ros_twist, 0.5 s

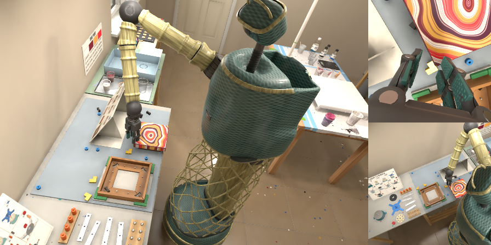R 511 -237 904, -1 1 -100, -43 90 1, 40. Base. Camera 761 792 2067, -35 -64 -68, -93 34 16

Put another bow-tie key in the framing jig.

twist: {linear: {x: -0.151, y: -0.228, z: -0.001}, angular: {x: -0.01, y: 0.00, z: 0.09}}
gripper: {position: 0.043}
cmd_vel: {linear: {x: 0.000, y: 0.000}, angular: {z: 0.000}}
